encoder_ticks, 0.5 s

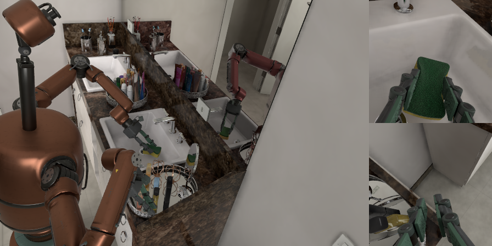R joints -44 83 90 136 -92 110 75, 299 -504 1043, 33 -41 -85, -78 -63 0, 16. L joints 106 50 -98 107 -117 24 46, 607 -86 879, 43 -64 -64, -83 -56 0, 41. Torso joints 279. Camera -123 -1010 1982, 58 55 -61, 75 -64 13
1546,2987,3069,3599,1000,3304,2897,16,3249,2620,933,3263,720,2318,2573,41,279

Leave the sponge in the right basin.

1546,2988,3071,3598,1001,3306,2897,16,3156,2601,957,3253,604,2327,2611,40,278
